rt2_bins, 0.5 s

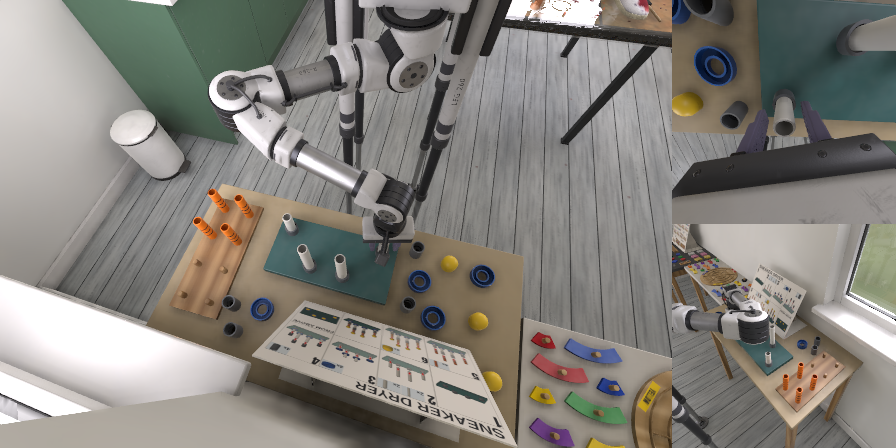R 555 20 81, 1 0 -100, 18 -98 0, 47. Base. Camera 853 -4 815, -41 -13 -90, -19 98 -6

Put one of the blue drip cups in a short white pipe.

0 145 160 174 129 128 114 71 128 128 128
